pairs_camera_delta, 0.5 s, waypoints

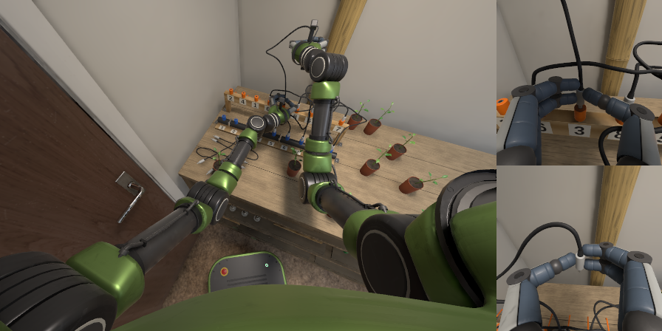R 218 -438 671, 31 -71 63, 95 22 -22, 6, tips 0 -12 128, 12 11 130, -12 12 130. L 161 -301 842, 30 -80 52, 95 30 -8, 4, tips 0 13 127, 12 -8 131, -12 -9 131. Base. Camera 1608, 0 -51 -86

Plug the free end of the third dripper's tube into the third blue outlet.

R: position x=+0 y=+0 z=+0 grip=-6 thumb thumb_x=+0 thumb_y=+6 thumb_z=-3 index index_x=+0 index_y=-5 index_z=-3 middle middle_x=+0 middle_y=-7 middle_z=-3 | L: position x=+0 y=-5 z=-9 rotation rx=+0.2 ry=+0.0 rz=+0.0 grip=-4 thumb thumb_x=+0 thumb_y=-4 thumb_z=-2 index index_x=+0 index_y=+5 index_z=-3 middle middle_x=+0 middle_y=+6 middle_z=-4 | base forward=+0 left=+0 turn_left=+0.0
